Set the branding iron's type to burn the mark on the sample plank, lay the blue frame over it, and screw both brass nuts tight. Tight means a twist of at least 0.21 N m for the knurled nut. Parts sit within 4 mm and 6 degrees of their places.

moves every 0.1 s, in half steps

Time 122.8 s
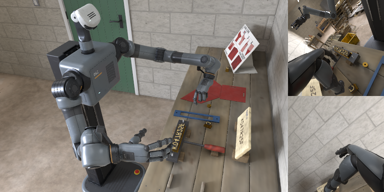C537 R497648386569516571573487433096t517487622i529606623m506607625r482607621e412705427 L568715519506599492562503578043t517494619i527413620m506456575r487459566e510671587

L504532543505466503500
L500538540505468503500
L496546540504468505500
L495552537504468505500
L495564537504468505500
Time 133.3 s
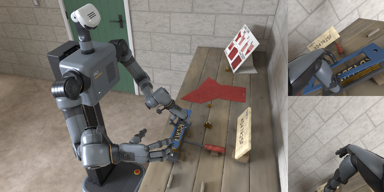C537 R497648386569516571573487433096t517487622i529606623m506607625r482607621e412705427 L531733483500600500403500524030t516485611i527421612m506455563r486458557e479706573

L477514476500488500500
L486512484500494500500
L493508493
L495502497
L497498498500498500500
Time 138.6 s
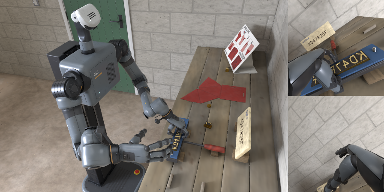C537 R497648386569516571573487433096t517487622i529606623m506607625r482607621e412705427 L529747479500600495403501524030t517485610i527420613m506455563r486458557e474708573

L497504501
hold
hold
L500500500t502482495i499519493
Lt500496499i499505499
Lt500501501i500499501
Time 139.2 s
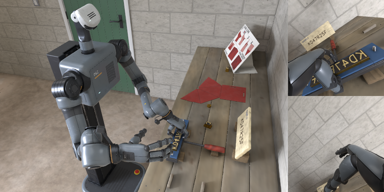C537 R497648386569516571573487433096t517487622i529606623m506607625r482607621e412705427 L529748479500600495403501524030t517485610i527420612m506455563r486458557e474708573

Lt500501502i500498503
Lt500502503i500497504
Lt500502504i500497505
Lt500506509i500493509m500501503r500501502
Lt500508510i500494509m500501507r500501505
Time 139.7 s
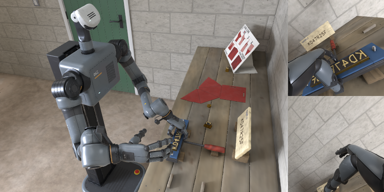C537 R497648386569516571573487433096t517487622i529606623m506607625r482607621e412705427 L529748479500600495403501524040t517490619i527412622m506456565r487458558e474708573

Lt500506506i500496504m500502507r500501505
Li500501500m500500506r500501506
Lt500502500i500501499m500500505r500501505
Lm500499504
Lr500500502
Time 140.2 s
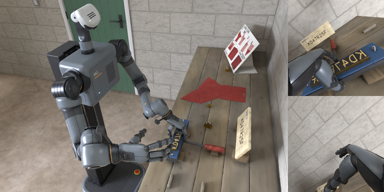C537 R497648386569516571573487433096t517487622i529606623m506607625r482607621e412705427 L529748479500600495403501524045t517496623i527411624m506457574r487460565e474708573

hold
L500496500r500500501
L500482500
L499464502
L502448508
L508438521500504500500
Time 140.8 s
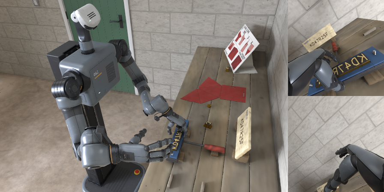C537 R497648386569516571573487433096t517487622i529606623m506607625r482607621e412705427 L529741480500600495403501524046t517496623i527411624m506456575r487460567e475708573

L515434540502508501500e517486532
L523440562503512499500e517480551
L530458576503518499500e508474569
L532480584503522499500
L533498587503524499500
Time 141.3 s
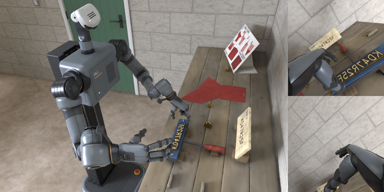C537 R497648386569516571573487433096t517487622i529606623m506607625r482607621e412705427 L536728497500600497407501538046t517496623i527411624m506456575r487460567e477702588

L534516585503528499500
L532532580503528499500
L528548572503526499500
L525562561503522499500
L519566545501516498500
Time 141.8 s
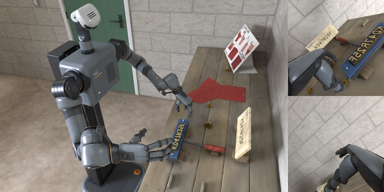C537 R497648386569516571573487433096t517487622i529606623m506607625r482607621e412705427 L544738518499600500420500560046t517496623i527411624m506456575r487460567e473692607

L511554528501508498500
L505538515
L503522507
L501512503
hold
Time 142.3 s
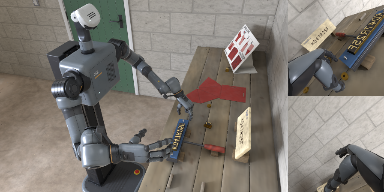C537 R497648386569516571573487433096t517487622i529606623m506607625r482607621e412705427 L545747523500600500422500562046t517496623i527411624m506456575r487460567e471691608

hold
hold
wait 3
Lt500503501i500496501m500500507
L500500500500502500500t500508501i501490501m500494525
Lt500513500i501489501m500470544
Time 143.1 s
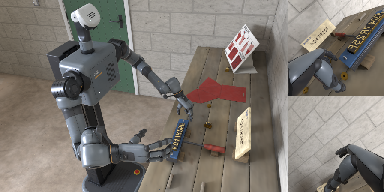C537 R497648386569516571573487433096t517487622i529606623m506607625r482607621e412705427 L545748523500600500422500563057t517502624i528403625m506454593r487460567e471691608

Lt500513498i501491499m500448539
Li501493498m500449521
Lm500465505
Lm500484500
hold
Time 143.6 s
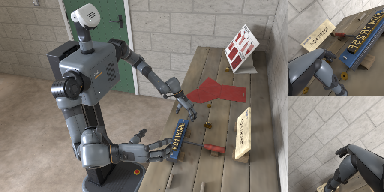C537 R497648386569516571573487433096t517487622i529606623m506607625r482607621e412705427 L545748523500600500422500563096t517513622i529394623m506395625r487460567e471691608

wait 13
Lt500490502i499508502m500503500
L499500502t500484502i499513502m500508500
L499502502t500483502i499515501m500512500
L500504500500498500500t500487500i499511500m500512500
L500506500t500487500i499510500m500512500
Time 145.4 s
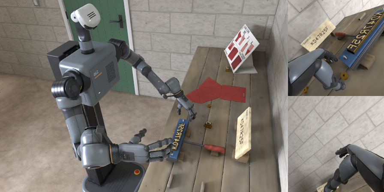C537 R497648386569516571573487433096t517487622i529606623m506607625r482607621e412705427 L545748523500600500422500563070t517495624i527410625m506405625r487460567e471692608

L499506502t500486500i499511500m500512500
L497508501t500492500i499511500m500512500
L498510499t500496500i499510500m500512500
L500510500t500498500i499505500m500505500
L500512500t500498500i500503500m500505500
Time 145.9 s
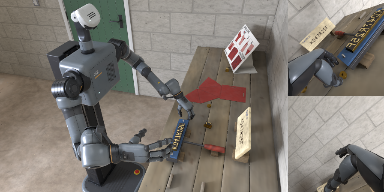C537 R497648386569516571573487433096t517487622i529606623m506607625r482607621e412705427 L545750523500600500422500562042t517483624i526426625m506423625r487460567e470692608

L500526500t500501500m500501500
L500538500t500494499i500504499m500505499r500500499
L500536500t500498500i500500499m500502500r500501500
L500528500t500495499i500502499m500503499r500500499
L500518500t500501500i500498500m500500501r500500501
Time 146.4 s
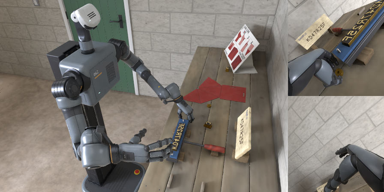C537 R497648386569516571573487433096t517487622i529606623m506607625r482607621e412705427 L545758523500600500422500562035t517479623i526428624m506427624r487460566e469695605

L500512500
hold
hold
hold
Lt500495500i500504500m500507499
Lt500489500i499510500m500512499
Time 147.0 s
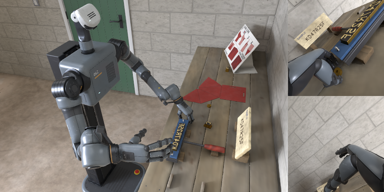C537 R497648386569516571573487433096t517487622i529606623m506607625r482607621e412705427 L545760523500600500422500562031t517477623i526429624m506431625r487460567e469695605

Lt500489500i499511500m500513499
Lt500490500i499510500m500505500
Lt500501500i500499500m500501500
Lt501496498i500500499m500503498r500500499
Lt501491497i500503499m500506498r500500497
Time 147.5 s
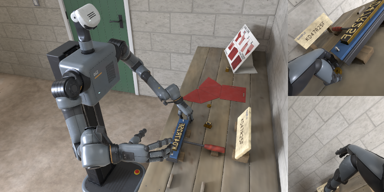C537 R497648386569516571573487433096t517487622i529606623m506607625r482607621e412705427 L545760523500600500422500562021t517473624i525435624m506436625r487460567e469695605

Lt501488497i500505499m500506498
L500490500m500506498r500500497
L500474500t501488497i500505498m500507497r500500497
L501452498500498500500r500500497
L500430496500496500500r500500497e515480514
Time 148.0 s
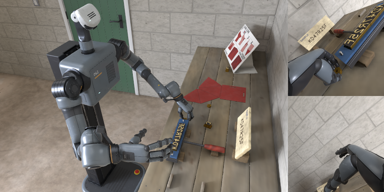C537 R497648386569516571573487433096t517487622i529606623m506607625r482607621e412705427 L545753523500600500421500561019t517472623i525436624m506436625r487460562e469694606

L501416487500488500500e517488506
L502412475502478501500i500505499r500500497
L495426466502472501500t500487497
L490450460503468499500r500499498
L486476465503472499500
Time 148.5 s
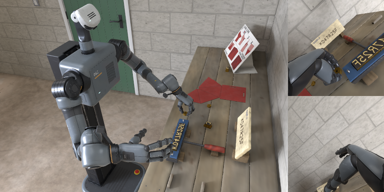C537 R497648386569516571573487433096t517487622i529606623m506607625r482607621e412705427 L544735516500600501410500544019t516472623i525436624m506436625r487460558e473697601

L487494475500482500500
L490504486500490500500r500499499
L493504493500494500500
L498502496
hold
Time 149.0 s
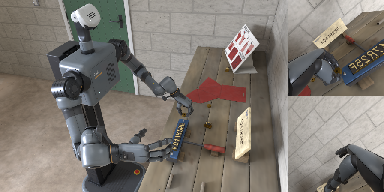C537 R497648386569516571573487433096t517487622i529606623m506607625r482607621e412705427 L542735512500600501406500534019t516472623i525436624m506436625r487458557e473700596

L498500499
hold
hold
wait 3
L500502500
L498506496501500503500
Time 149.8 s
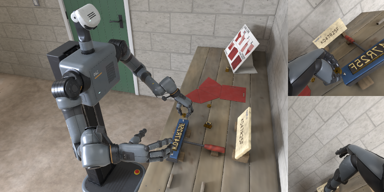C537 R497648386569516571573487433096t517487622i529606623m506607625r482607621e412705427 L542735512500600501406500534019t516472623i525436624m506436625r487458557e473700596

L496508495
L496508495501500503500
L498510496501500503500
L498510496501500503500
L497508498
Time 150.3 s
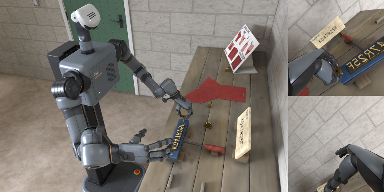C537 R497648386569516571573487433096t517487622i529606623m506607625r482607621e412705427 L541738510498600502406497534019t516472623i525436624m506436625r487458557e473701595

L498508499
L498510499
L500512500
L500512500
L500510500
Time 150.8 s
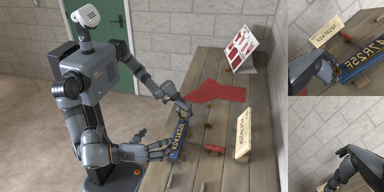C537 R497648386569516571573487433096t517487622i529606623m506607625r482607621e412705427 L541740510497600502406497534019t516472623i525436624m506436625r487458557e472701595

L499510502
L499512502
L500510500
L500506500t502487497r500499499
L500500500
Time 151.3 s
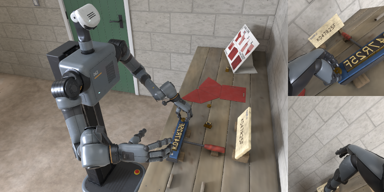C537 R497648386569516571573487433096t517487622i529606623m506607625r482607621e412705427 L541742510498600502406497534019t516472624i525436624m506436624r487458557e472702595

hold
L500500500
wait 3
Lt501493499i500502500m500504499
Lt500499500i500501500m500501500
Lt500501500i500499500m500499500
Lt500501500i500498500m500498500
Lt500502500i500498500m500498500
Lt500503500i500497500m500497500
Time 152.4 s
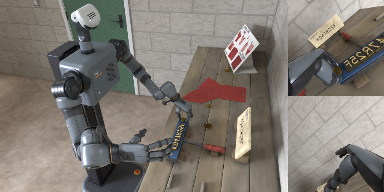C537 R497648386569516571573487433096t517487622i529606623m506607625r482607621e412705427 L541742510497600502406497534024t516475624i525434625m506434625r486457556e472702595

Lt500504500i500496500m500496500
Li500497500r500501503
Lt500501500i500498500r500502506
Lr500502508
L497500512498500499500i500499500r500501506
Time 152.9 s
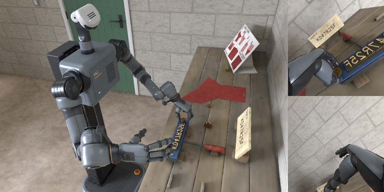C537 R497648386569516571573487433096t517487622i529606623m506607625r482607621e412705427 L541742510497600502406497534031t516478624i526430625m506430625r487459563e472702595

L494500532495502497500r500500504
L485500519496502495500
L472500477
L484500450i500505500
L521502445i499508499m500501499
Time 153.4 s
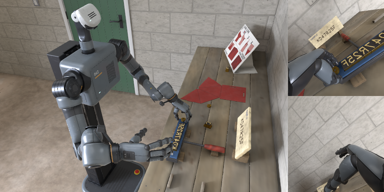C537 R497648386569517571573487433096t517487622i529606623m506607625r482607621e412705427 L539743508500600500406500535033t516478624i526429625m506427625r487459566e469702595

L543500477m500505499
L545500541i500500499r500501501
L517500574i500499500m500501500
L479500574t494493499m500499500
R505498508 L455500523498500499500t497493499m500499500e466492531
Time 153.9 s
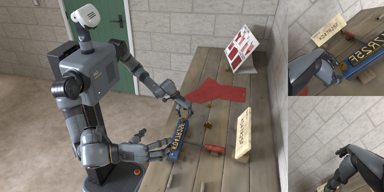C537 R497648387569517571573487433096t517487622i529606623m506607625r482607621e412705427 L541743518500600500406500535032t517478624i526430624m506430625r487460567e468700599

L456500458t500498499
R498502492 L484500424
L519502422
R493502493 L541498472i500505499m500503499
L543498541i500501500
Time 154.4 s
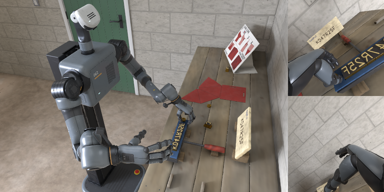C537 R496649385569516571573487432096t517487622i529606623m506607625r482607621e412705427 L543742506500600500406500535032t519478623i526430624m506429625r487460567e472703591

R502496508 L516500576
R504496509 L480502577t494496500
R507498507 L458502525t495493499
L457500459t499498500
R498502492 L484498424e524522451
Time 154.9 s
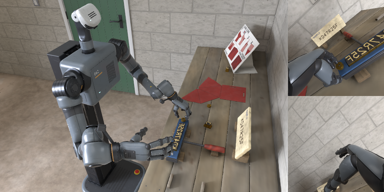C537 R498648387568517571573487433096t517487622i529606623m506607625r482607621e412705427 L538743512500600499406501534035t516477623i526422625m506428625r487460567e466701598

L518500424i499508499e547514444
R493502496 L541500472i500505499
R496500502 L543500541i500501500
R502496508 L516500576
L480502577t494495499
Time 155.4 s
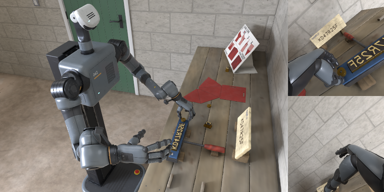C537 R496648386569516571572487432096t517487622i529606623m506607625r482607621e411705427 L543742515500600500406500535034t518480624i526430625m506429624r487460567e471701596

R506498506 L458500525t495493499
R503502499 L457500459t499498500
R498504492 L484498424
L518500424
R494500494 L541500472i500504499
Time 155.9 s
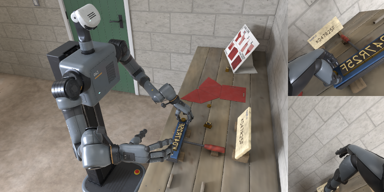C537 R497649385569516571573487433096t517487622i529606623m506607625r482607621e412705427 L541743505500600500406500535031t516477624i526429625m506429625r487460567e470704592

R496498502 L543500541i500501500e516482524
R502496508 L516500576
L480502577t494496499
R507498507 L458500525t495493499
L457500459t499498500
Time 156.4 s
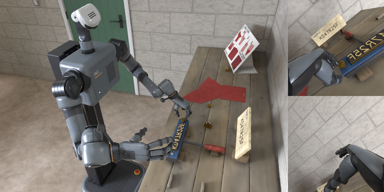C537 R497648387569517571573487433096t517487622i529606623m506607625r482607621e412705427 L540743517500600499406500535032t517477624i526429625m506429624r487460567e466700600

R495504492 L484500424
L518500424
R494500494 L541498472
L543500541
R502496508 L517502577
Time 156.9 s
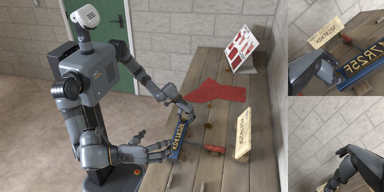C537 R496649385569516571572487432096t517487622i529606623m506607625r482607621e411705427 L544743510499600499406500535038t523484625i526430625m506429624r487460567e472703592

L480502577t494496499e463476562
R507500507 L456500524t495493498
R504502500 L455500459t499498499
R497502493 L484498424i500501500
R495502490 L518500424
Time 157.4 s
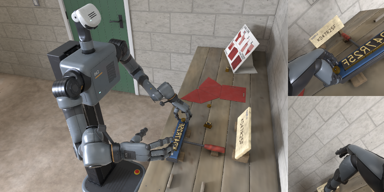C537 R498648386569517571573487433096t517487622i529606623m506607625r482607621e412705427 L539743508500600499406500534032t516476623i526428625m506428625r487460567e467703595

R493502493 L541500472i500505499
L544500539i500501500
R502496508 L516500576
L480502577t494495500
R507498507 L458502525t496493499
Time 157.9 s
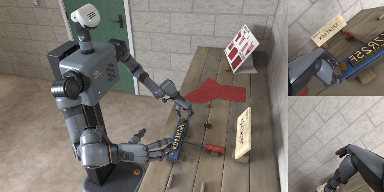C537 R497648386569517571573487433096t517487622i529606623m506607625r482607621e411705427 L541743517500600499406500535031t517478624i526430625m506429624r487460567e467701599

L456500461t499498500
R498502492 L484498424
L519500422i499508498e547514444
R493502493 L541498472t501501500i500505499
R496500502 L544500542i500501500
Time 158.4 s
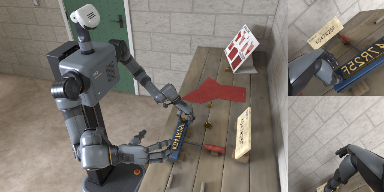C537 R497649385569516571573487432096t517487622i529606623m506607625r482607621e412705427 L543743505500600500406500535031t517477624i526430624m506429624r487460567e472703591

L516502576
R504496509 L480502577i500499500
R507498507 L456500524t495492499
L455500459t498497500
R498502492 L484498424t500499500
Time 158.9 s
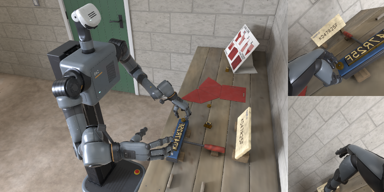C537 R498648387568517571573487433096t517487622i529606623m506607625r482607621e412705427 L538743512500600499406501534035t516476623i526422625m506428625r487460567e465702598

L519500422i499509499
R493502493 L538500470
L538500538i500501500
R502496508 L515500555e494482539
R504496509 L489500529t494497499
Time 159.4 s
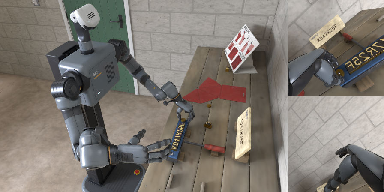C537 R496648386569516571572487432096t517487622i529606623m506607625r482607621e411705427 L543743511500600500406500535036t519482624i526430625m506429624r487460567e470702594

R506500506 L482500498t494493499
L489502491
R499502494 L495500492t500499500
hold
hold
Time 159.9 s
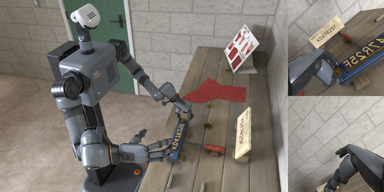C537 R497648386569516571573487433096t517487622i529606623m506607625r482607621e412705427 L541743510500600500406500535031t516477623i526430625m506429624r487460567e469703595

L497500524
L490500534
L477498499
L471500460
L502500444i499506499
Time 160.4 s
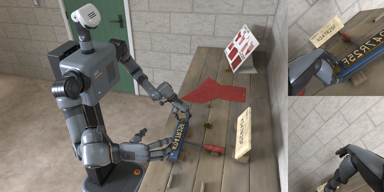C537 R497648386569517571573487433096t517487622i529606623m506607625r482607621e412705427 L538743509500600500406500535034t516477623i526427625m506425625r487460567e466703595

L536500454i499506499
L549500509i500501500m500503499
L533502564m500501500
L496500578e474478559
L467500560t494492499
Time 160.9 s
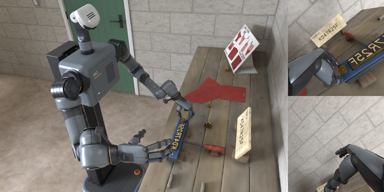C537 R497648386569516571573487432096t517487622i529606623m506607625r482607621e411705427 L542743516500600500406500535032t517479624i526430625m506430624r487460567e468701597

R506498506 L454502494t498496500
L467500436
R498504489 L500500417t499500500
R493504489 L535500441502502501500i499509499
R492500497 L545498507t501500500i500502500
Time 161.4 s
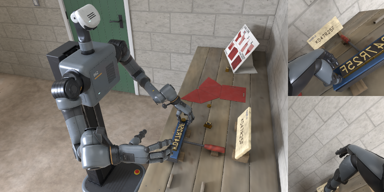C537 R497649385569516571573487432096t517487622i529606623m506607625r482607621e412705427 L543743505500600500406500535031t516477624i526430625m506429625r487460567e471704590

L534500566
R504496509 L496502581t497499500
R506496509 L468502562t491493499e459480554
R507498504 L454502494500500500500
L467500436t499499500
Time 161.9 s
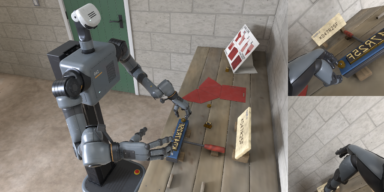C537 R498648387569517571573487433096t517487622i529606623m506607625r482607621e412705427 L539743515501600500406501534035t516477624i526423626m506430625r487460567e465701599

R496504491 L500500417
L534500443t501500500i499509499
R495500497 L543498506500502500500i500502499
L535500565
R502496511 L499500580i500499500
